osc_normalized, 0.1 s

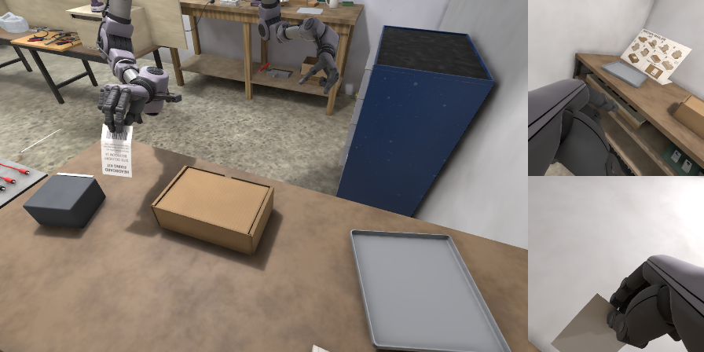R 459 -471 227, 62 -60 -51, 41 -31 86, 0, tips 16 46 120, 21 56 124, 5 54 123, -12 43 56, -28 41 51. L 431 154 153, 10 -81 -57, -99 -13 0, 71, tips 15 12 123, 26 -103 125, 5 -44 74, -11 -40 66, -27 -38 60. Base. Camera 1051 -495 561, -59 42 -69, 57 82 1

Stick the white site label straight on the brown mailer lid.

[0.108, 0.085, 0.005, -0.002, 0.008, -0.026, 1.00, 0.000, 0.000, 0.000, 0.000, 0.000, 0.000, 0.000, 0.000, 0.000, 0.000, 0.000, 0.000, 0.000, 0.000, 0.000, 0.000, 0.000, 0.000, 0.000, 0.000, 0.000, -0.47, 0.000, 0.000, 0.000, 0.000, 0.000, 0.000, 0.000, 0.000, 0.000, 0.000, 0.000, 0.000, 0.000, 0.000, 0.000, 0.000, 0.000, 0.000]
